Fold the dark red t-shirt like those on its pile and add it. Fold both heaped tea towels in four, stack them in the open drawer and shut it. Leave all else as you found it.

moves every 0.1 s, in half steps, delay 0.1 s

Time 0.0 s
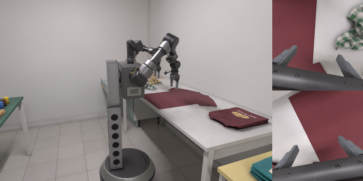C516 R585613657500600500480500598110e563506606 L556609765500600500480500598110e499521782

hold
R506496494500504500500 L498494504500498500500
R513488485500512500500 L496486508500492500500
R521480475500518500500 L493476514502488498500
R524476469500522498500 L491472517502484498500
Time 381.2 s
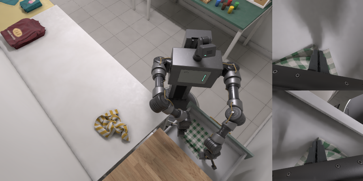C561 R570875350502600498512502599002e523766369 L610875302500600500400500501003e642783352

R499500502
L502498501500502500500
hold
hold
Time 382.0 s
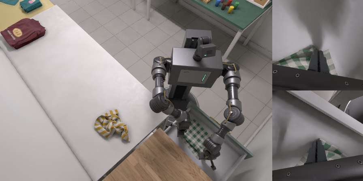C561 R570876350502600497512502599002e524767368 L610876302500600500400500502003e641784352

R496508499500500500512 L500510494500502500511
hold
R496500501500500500524 L501500496500500500524
R496498501 L499498496
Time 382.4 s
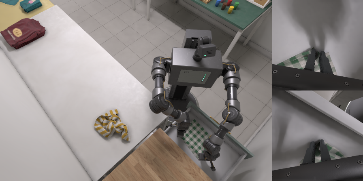C561 R569878350502600497512502599028e523768368 L610878301500600500400500503027e640786352

R492498499500500500514 L500496494500500500515
R491492501 L503492492
R491484501 L505484491
R494464504 L509464492
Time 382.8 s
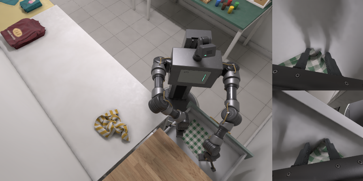C561 R568876350502600497512502599042e522767369 L610876299500600500400500503042e639785352

R494450504 L510448495
R499458504 L507458498
R499482502500500500503
R500498500
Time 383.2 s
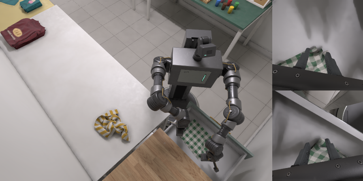C561 R567869351502600497512503599042e520762370 L612869299500600500400500503042e641781352

hold
hold
hold
hold
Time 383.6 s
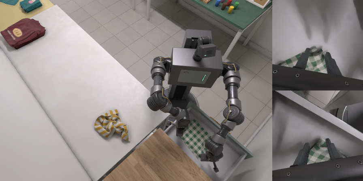C561 R567869351502600497512502599045e520762370 L612869299500600500400500503042e640781352

hold
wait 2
R501472503 L506470502499496497500
R501444503501504498500e495454515 L509442503497492497500
R503418503499506497500 L513414504495486496500
